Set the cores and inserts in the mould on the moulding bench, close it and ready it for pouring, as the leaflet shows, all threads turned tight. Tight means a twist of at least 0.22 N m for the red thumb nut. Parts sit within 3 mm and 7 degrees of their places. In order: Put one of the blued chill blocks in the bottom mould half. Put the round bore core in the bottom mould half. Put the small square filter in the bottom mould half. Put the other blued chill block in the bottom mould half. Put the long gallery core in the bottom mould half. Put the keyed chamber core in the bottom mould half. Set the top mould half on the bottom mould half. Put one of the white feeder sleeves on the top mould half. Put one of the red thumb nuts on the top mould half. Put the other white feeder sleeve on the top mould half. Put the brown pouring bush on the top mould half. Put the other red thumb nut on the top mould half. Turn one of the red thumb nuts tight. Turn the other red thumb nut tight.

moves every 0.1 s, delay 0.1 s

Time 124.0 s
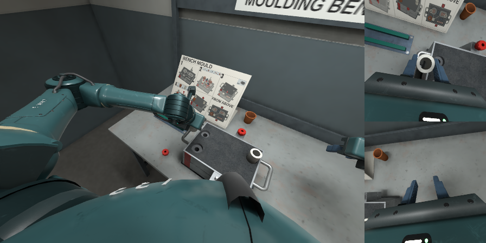C547 R625594304527582551589500454040e632540204 L516604340532582547582500443038e424554326

L520503493500502500500
L510509496
L504508499500501500500
hold
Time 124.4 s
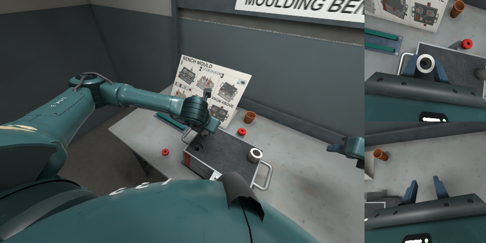C547 R625594304527582551589500454040e632540204 L526605337533582546581501441038e434556329

hold
hold
L500500501
L501502502
L501505503
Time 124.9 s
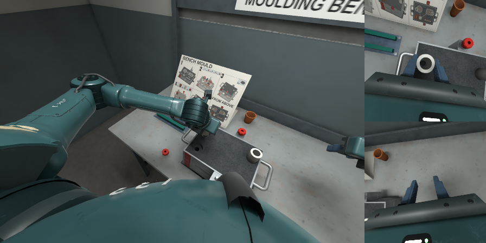C547 R625594304527582551589500454040e632540204 L526605337534582546580501440038e434556329

L501505502
L501505501
L500506500
L500506500
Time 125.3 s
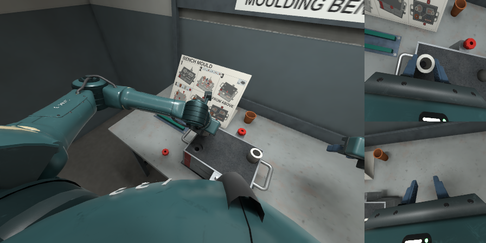C547 R625594304527582551589500454040e632540204 L526608338534582546580501440038e434557328

L500505500
L500505500
L500505500
L500505500
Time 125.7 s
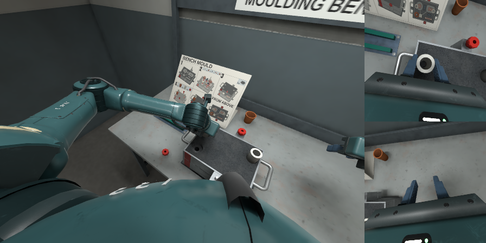C547 R625594304527582551589500454040e632540204 L526610338534582546580501440038e434558328

hold
L500501500
L500501500499500500500
hold
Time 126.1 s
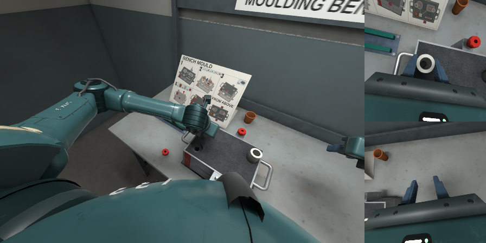C547 R625594304527582551589500454040e632540204 L526611338534582546580500440038e434559328

hold
R496503510501498500539 L500501500500500500516
R492506521501496500500
R489510530501495499500
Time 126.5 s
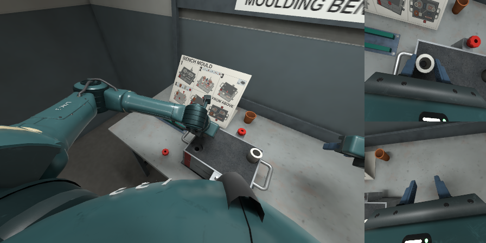C547 R624595307525581553590501456050e632541206 L526611338534582546580500440048e434559328

R487511538502493499500 L500499501
R484513543503492499500 L500492500
R483513544504492499500 L499484500
R483513545503492499500 L495474501500499500500
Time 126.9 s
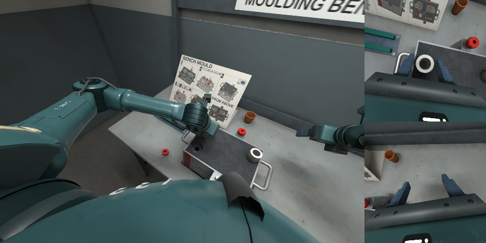C547 R617601326520579559594501467079e632547224 L526608338534582546580500440054e434557328

R483513545503492499500e493509538 L489468504500498500500
R482513546503491499500 L474474509500496500500
R483512545503491499500 L459483514500494500500
R483513544503492499500 L452491516500493500500e455487488
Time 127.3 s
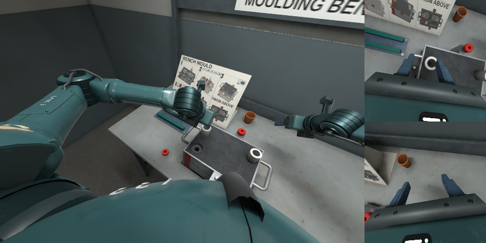C547 R610606344514576563598501478079e629551238 L518598341532582547583500444054e428553328

R483514545504492499500 L450495517500492500500
R483515544504491499500 L451497517500492500500
R484516543503492499500 L450498517500492500500
R486516538503493499500 L450499517500492500500
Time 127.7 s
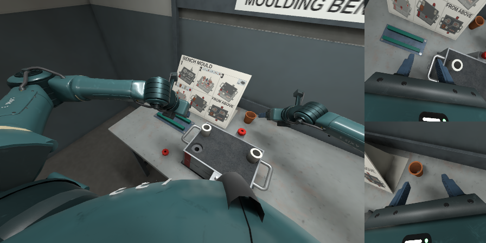C547 R602612364506573568600501490079e621556254 L496595348526582551589500454054e409548321

R488516533503494499500 L450499517500492500500
R491516525502495500500 L450498517500492500500
R494514517501497500500 L451498516500492500500
R498508508 L450498517500491500500
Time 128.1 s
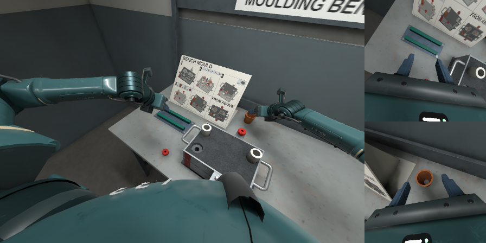C548 R597620377501571570600500499079e610561267 L471595356519582554594500467054e389544305

R499502502 L451499517500492500500
R500500500 L455498515500493500500
L460498513500493500500
L468499511500494500500
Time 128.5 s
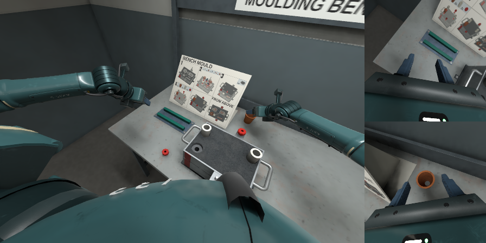C547 R597621378501571571600500499079e609562268 L453594362514582556597500477054e382542296

L476500508500496500500
L488500504
hold
L500499500
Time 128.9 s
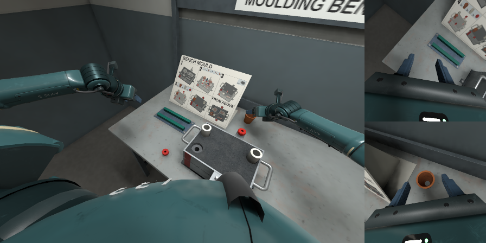C547 R597621378501571571600500499079e609562268 L444594365511582556598500481054e378540290

hold
R500501501 L500500500
R499506504500499500500
R498511507
R499517509
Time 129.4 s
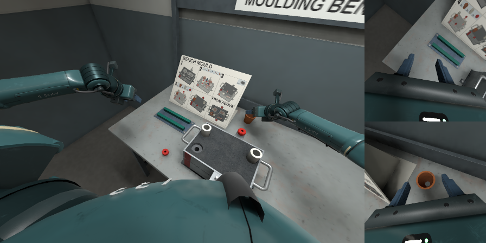C547 R597623380500571571600500500079e607563270 L444594365511582556598500481054e378540290

R498520510
R499518510
R499514509
R500511506
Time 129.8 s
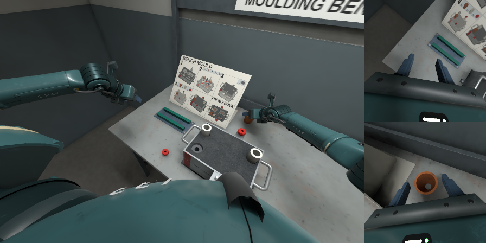C547 R596631383500571571600500500079e601566273 L444594365511582556598500481054e378540290

R500508503
hold
R500501501
hold
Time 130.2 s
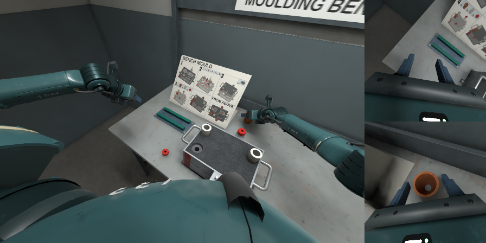C547 R596633385500571571600500500079e597568276 L444594365511582556598500481054e378540290

hold
R500500500500500500460
R500500500500500500460
R500500500500500500460
R500500500500500500460
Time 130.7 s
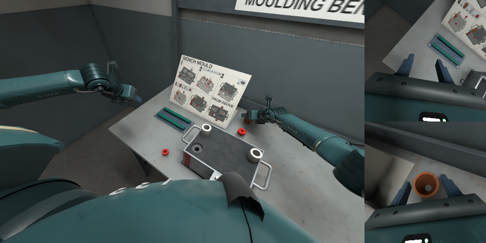C547 R596633385500571571600500500070e597568276 L444594365511582556598500481054e378540290

R500500500500500500460
R500500500500500500490
R500499500500500500490
R500493500500500500490
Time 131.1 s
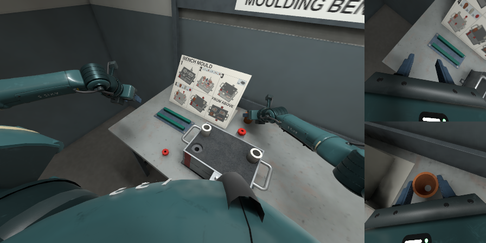C547 R596633385500571571600500500058e597568276 L444594365511582556598500481054e378540290

R500485500
R499472499500499500500e516483496
R497461498500497500500
R495448496500496500500
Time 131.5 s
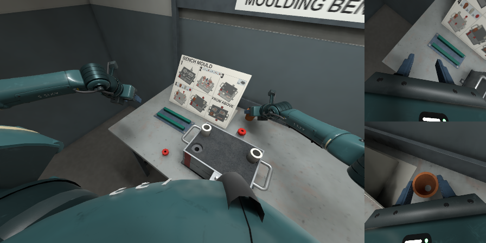C548 R596624384499571571600500501058e601564274 L444594365511582556598500481054e378540290

R492439495500495500500
R490435493500494500500
R485438490500493500500
R475445483500491500500
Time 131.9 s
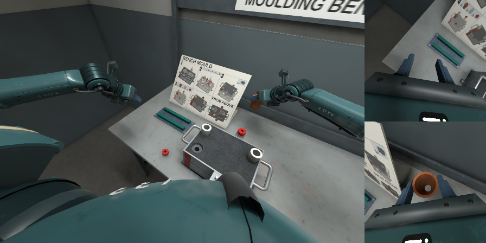C547 R592598382494571571600499509058e610552270 L444594365511582556598500481054e378540290

R465454475500490501500
R455469467500489501500e514485485
R449484462500489500500e511490487
R446494460500489500500e507496491
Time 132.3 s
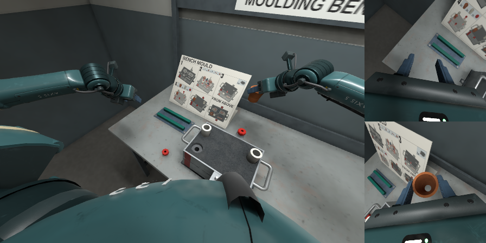C547 R573581367482570569597499526058e618543263 L444594365511582556598500481054e378540290

R445499459499489501500e505500493
R444501459499489501500e502501497
R445501459500490500500e499503501
R446501459500490500500e496503505
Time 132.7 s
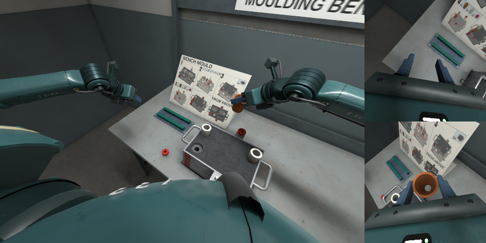C547 R552581351473571566592499539058e619543261 L444594365511582556598500481054e378540290

R445501459500489501500e493502509
R445502459500489501500e491503512
R447506459500490500500e487506516
R452516463499490500500
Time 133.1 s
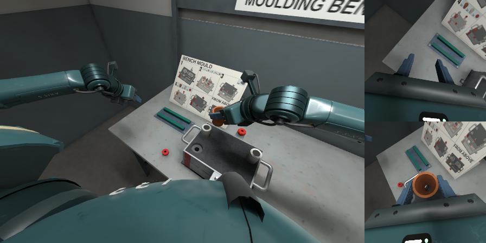C547 R526582331462570560584499554058e615545267 L444594365511582556598500481054e378540290

R460526469499491500500
R474532480500494501500
R485533488500496501500
R493526494
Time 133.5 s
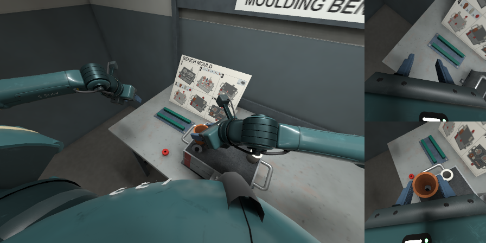C547 R513595321456570556579500562058e610555270 L444594365511582556598500481054e378540290

R497518497500499500500e498509499
R500509499
hold
hold
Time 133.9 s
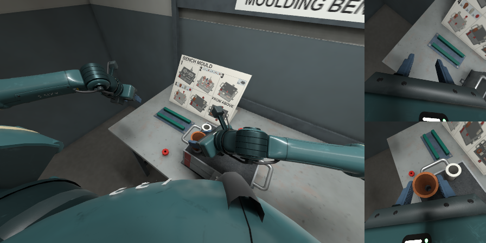C548 R513600320455570555578500563058e609558270 L444594365511582556598500481054e378540290

R500500500
hold
R500502501
R500504501
R500506501
R500506500
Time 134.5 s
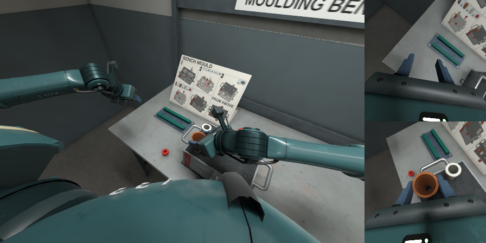C547 R513601321456570555578500563058e609559269 L444594365511582556598500481054e378540290

R500505500
R500505500
R500505500
R500505500
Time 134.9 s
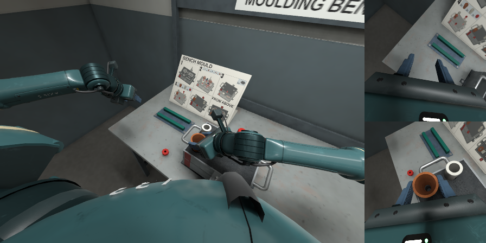C547 R513604321456570555578500563058e609560269 L444594365511582556598500481054e378540290

R500505500
R500505500
R500504499
hold
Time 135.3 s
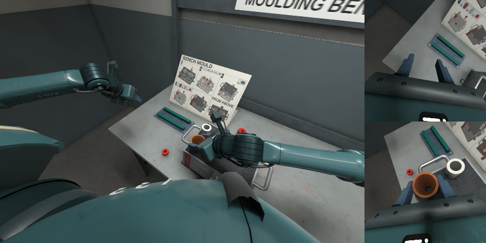C547 R513606321456570556578500563058e609562269 L444594365511582556598500481054e378540290

hold
R500501500500500500516 L506506493499504501500
L514513485499510502500
L522521476498516502500
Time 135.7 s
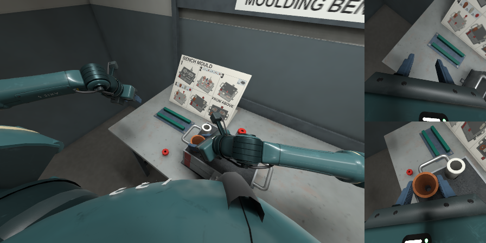C547 R513606321456570556578500563063e609562268 L446595363513582555597501477054e378540290

R500499500 L527528469496520502500
R500492500 L531533463496524503500e503504506
R502484500 L534536459496526503500e507505511
R509477499499502500500 L535536458495526503500
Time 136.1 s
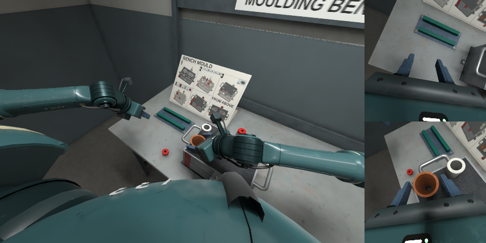C547 R512605321456570556578500563074e609561269 L457606351524585546587502451054e379542291

R519473498499505499500 L535537458495526504500
R534479496499509499500e521480483 L530535463496524503500
R546487494498513500500 L523531470497519502500
R551494493497515500500 L516525479497513502500
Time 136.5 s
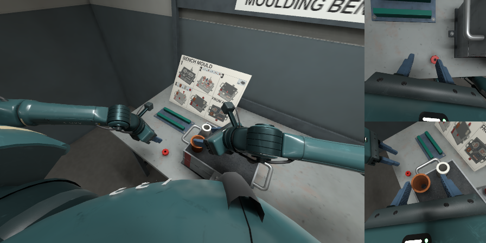C548 R521595320461571558583500556074e615554265 L472622333535589529562501422054e384547299

R553498493497515500500 L511519487498509501500
R553500493498515500500e522491460 L505510494
R553500492498516500500 L501503498500501500500
R553500492497516500500
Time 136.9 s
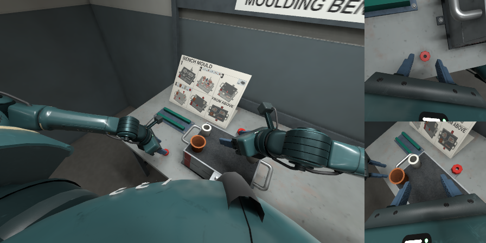C548 R544593317474573563593502536074e626550248 L477630326537590521550500413054e388552303

R553501492497515499500
R553501492497516499500
R553501492497516500500
R554501492497516500500e505488465
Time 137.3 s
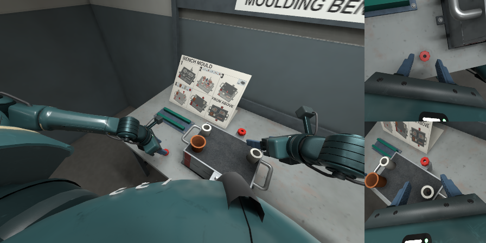C547 R571594313492577564599503510074e632546226 L477631326537590521550500413054e388552303

R553500492497516499500
R553500491497516499500
R553500491497516500500
R553500491498516500500
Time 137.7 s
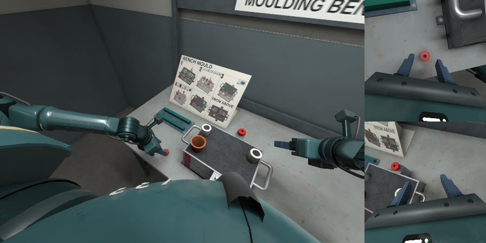C547 R594594309507579560599502485074e633542213 L477631326537590521550500413054e388552303

R552501491498515499500
R548501491497514499500
R542500492497513500500
R534500494498510500500
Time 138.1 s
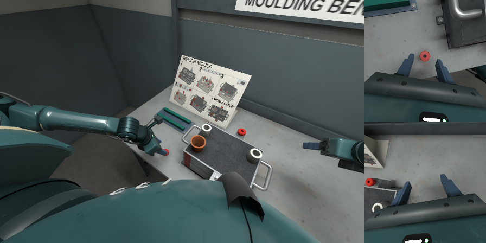C547 R614594306519581555594501466074e632541207 L477631326537590521550500413054e388552303

R525500495499508499500
R513500497
hold
R501500500
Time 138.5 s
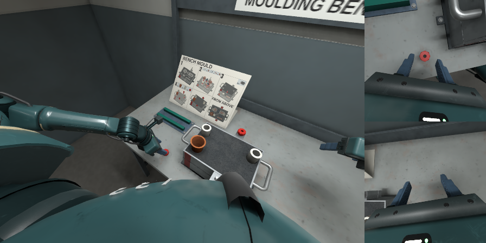C547 R625594304526582551589500455074e632540204 L477631326537590521550500413054e388552303

hold
L500501500
L501507500
L502514501
L504519502
